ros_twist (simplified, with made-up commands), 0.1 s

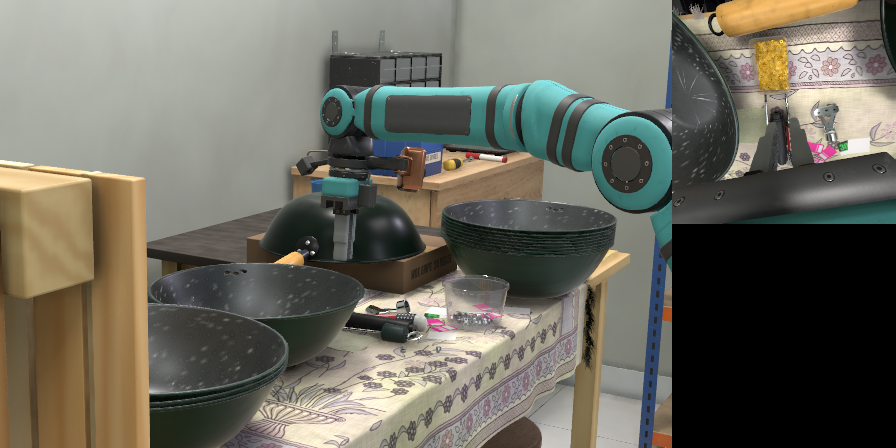R 879 431 116, -7 7 -100, 82 -57 -10, 15. Camera -719 845 492, 95 -24 -20, -24 -97 2

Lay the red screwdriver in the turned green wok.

twist: {linear: {x: -0.003, y: 0.004, z: -0.104}, angular: {x: 0.00, y: 0.00, z: 0.00}}
gripper: {position: 0.012}
